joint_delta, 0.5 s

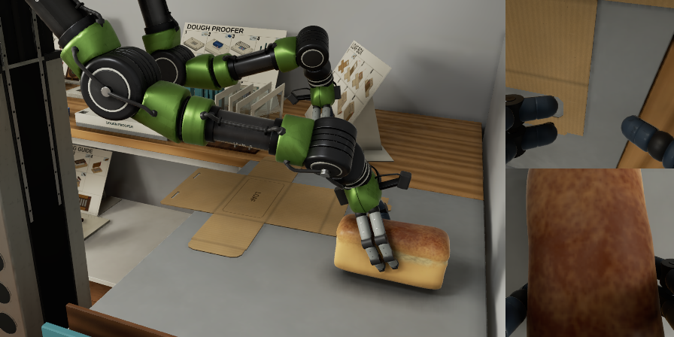R joints -10 33 50 44 -59 71, 748 -45 68, 47 3 -88, 5 -100 0, 72, tips 0 -42 145, 12 48 147, -12 46 147. L joints 7 8 101 -29 -94 -95, 551 305 114, 21 -16 -96, -4 98 -18, 46, tips 0 32 129, 12 -31 130, -12 -31 130. Torso joints 747. Base. Camera 797 -861 548, -32 86 -40, 93 36 2

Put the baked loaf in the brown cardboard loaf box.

R465405686517303427483t500508499i500495500m500491500 L500500499500500500501t500500500i500500500m500500500 B500500500
